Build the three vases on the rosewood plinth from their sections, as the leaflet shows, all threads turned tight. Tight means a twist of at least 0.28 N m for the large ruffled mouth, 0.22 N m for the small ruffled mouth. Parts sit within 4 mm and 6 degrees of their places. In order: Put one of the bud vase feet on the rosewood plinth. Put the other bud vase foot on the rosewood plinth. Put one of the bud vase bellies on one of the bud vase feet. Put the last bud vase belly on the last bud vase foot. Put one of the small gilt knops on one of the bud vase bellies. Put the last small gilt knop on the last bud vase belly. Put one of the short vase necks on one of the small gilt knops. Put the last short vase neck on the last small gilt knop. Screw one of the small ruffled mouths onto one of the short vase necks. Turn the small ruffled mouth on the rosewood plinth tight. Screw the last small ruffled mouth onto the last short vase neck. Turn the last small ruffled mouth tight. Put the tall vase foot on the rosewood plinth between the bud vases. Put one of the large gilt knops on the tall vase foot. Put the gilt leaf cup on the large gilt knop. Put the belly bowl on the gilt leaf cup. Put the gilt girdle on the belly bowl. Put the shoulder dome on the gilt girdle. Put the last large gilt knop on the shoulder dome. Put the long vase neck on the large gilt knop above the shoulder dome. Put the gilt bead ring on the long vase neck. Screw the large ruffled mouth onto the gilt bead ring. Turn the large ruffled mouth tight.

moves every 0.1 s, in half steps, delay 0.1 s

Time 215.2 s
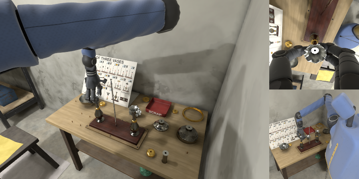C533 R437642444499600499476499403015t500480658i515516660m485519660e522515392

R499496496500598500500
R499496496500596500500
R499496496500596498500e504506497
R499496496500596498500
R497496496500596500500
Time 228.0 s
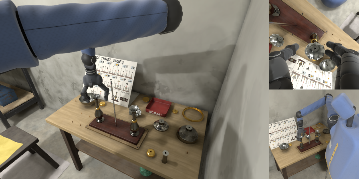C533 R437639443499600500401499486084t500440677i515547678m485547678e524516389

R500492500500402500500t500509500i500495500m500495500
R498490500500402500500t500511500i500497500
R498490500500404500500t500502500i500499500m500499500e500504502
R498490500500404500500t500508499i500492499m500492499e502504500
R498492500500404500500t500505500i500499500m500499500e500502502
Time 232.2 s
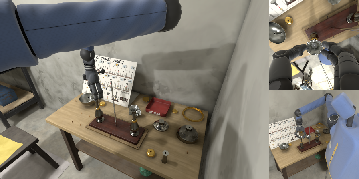C533 R437633444500600498547498412046t500465676i515534677m485534678e523515390

R503498495500596498500t500527492i500480495m500478494
R501498496500596498500
R501498496500596500500e503504493
R501496496500596500500t500526492m500479494
R501496494500596500500t500525492i500480495
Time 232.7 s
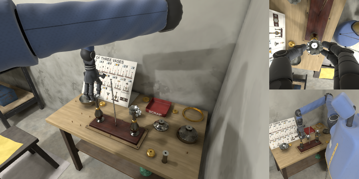C533 R437633443499600499461499408047t500465676i515534678m485534678e524514389

R501498494500598500500i500481495
R499498494500596500500m500480494e503504495
R499498494500596500500t500524492
R499498494500596500500
R499498494500598500500
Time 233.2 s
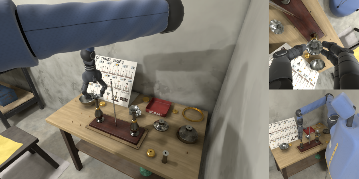C533 R437633443499600500404499471047t500465676i515534678m485534678e524515388

R497498496498598500500
R497496496500598500500e500506500
R497496496500598500500t500525492m500479494
R497498496500588500500
R497498496500552500500
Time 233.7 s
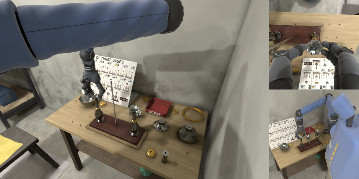C533 R437633442500600501417499556047t500465676i515534678m485535678e524515388

R500498498500520500500t500526492i500480495m500477494
hold
Rt500524492i500483495m500477494
R504498501502502502500t500519494i500486496m500483495
Rt500509500i500497501m500491500
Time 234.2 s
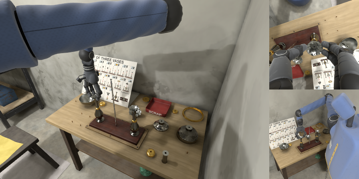C533 R436633442500600500432500573046t500465676i515532678m485536678e524515389

Rt500483508i500523506m500517506
Rt500455505i500546504m500538505
Rt500447499i500546500m500541501
Rt500460494i500533496m500534496
R497496496i500520495m500522495
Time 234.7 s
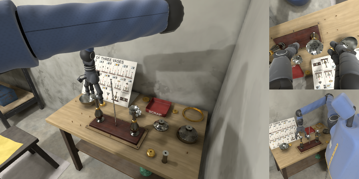C533 R437633443499600501432499574119t500427682i515571683m485568684e524515388

Rt500495498i500511497m500514496
Rt500497499
R502492500t500504499i500496499m500497499
R511480506t500511499i500489499m500489499
R524468516
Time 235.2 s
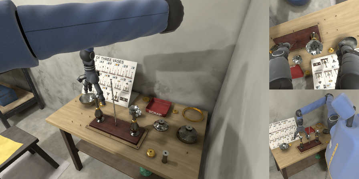C533 R437633443499600501432499574152t500410677i515589679m485589679e524515388

R544462524t500510499i500490499m500490499
R563466528502500498500t500507500i500489500m500489500
R583484528504498497500t500507500i500488500m500488500
R595502527507498494500t500506500i500488500m500488500
R601516522509498494500t500506500i500488500m500488500
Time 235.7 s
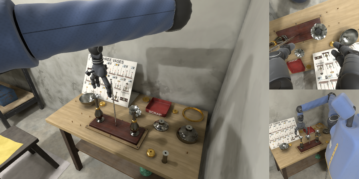C533 R448626448500600502432499573125t500425677i515572678m485572678e529511380

R600524520509498494500t500507500i500488500m500488500
R597530517509498494500t500508500i500488500m500488500
R595534513509498494500t500509500i500488500m500488500
R598536509509498494500t500509500i500488496m500488495
R597536503509498494500t500509500i500488491m500488490e513492465
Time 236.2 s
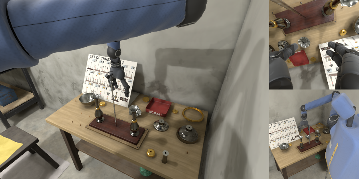C533 R477633455505600508430497572093t500437677i515552678m485552678e533506369

R597538494511498494500t500509500i500487484m500487483
R596540489511498494500t500509500i500489486m500490487
R594542481509498494500t500511494i500496493m500496493
R592542473509498494500t500512489i500497497m500498498
R588542463511498494500t500512485i500499499m500499499e512496457
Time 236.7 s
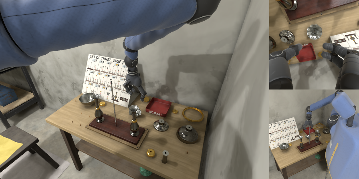C533 R503645455510598515429496570060t500451676i515534661m485534661e537502359

R585542456511498496500t500510489i500500499m500500499e513500452
R579542449509498496500t500506499i500496498m500495498e511496455
R578542443509498496500t500497502i500499500m500499500e508496462
R575544440509498494500t500501497e508500462
R570546443507498496500t500503496i500497499m500498499e508506468
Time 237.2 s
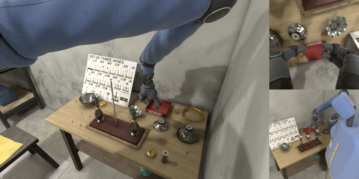C533 R526657444514596523427494568044t500464664i515531660m485531659e539499346

R559548451505498497500t500499498i500501500m500501500e505514485
R545548462t500500499
R529546474504500497500t500500499
R513540485t500502498
R503526495
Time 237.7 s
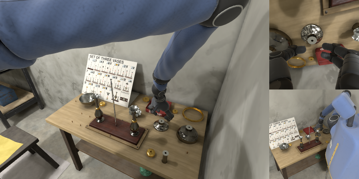C533 R540669433516595527426493567044t500464660i515532660m485532660e541501341

R500514500
R498504498
R498500498
R498498498
hold
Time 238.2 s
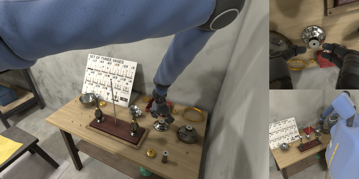C533 R541675432516595528426493567043t500466659i515532660m485532660e541503343

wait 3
R496498501
R496498503
hold
hold
R498498498
R498508500
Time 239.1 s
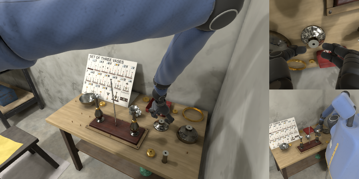C533 R541675432516595528426493567043t500466659i515532660m485532660e541503344

R498520500
R498528500e497526525
R500530500e497528525
R498522500
R498514498
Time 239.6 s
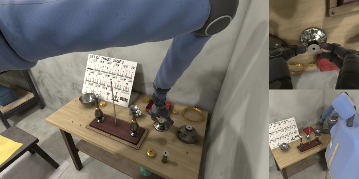C533 R541682432516595528426493567043t500466659i515532660m485532660e540507347

hold
R498500498
hold
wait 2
R498500498t500506500i500495500m500495500
hold
